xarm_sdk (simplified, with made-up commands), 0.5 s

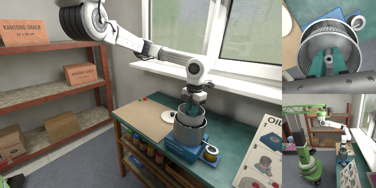R 631 -260 200, 1 0 -100, -29 -96 0, 21. Base. Camera 91 -445 562, 66 61 -43, 67 -74 -2
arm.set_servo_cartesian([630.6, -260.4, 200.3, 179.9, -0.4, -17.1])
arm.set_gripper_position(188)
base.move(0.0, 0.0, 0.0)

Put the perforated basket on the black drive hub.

arm.set_servo_cartesian([630.8, -260.4, 182.8, 179.9, -0.4, -17.1])
arm.set_gripper_position(0)
base.move(0.0, 0.1, 0.0)
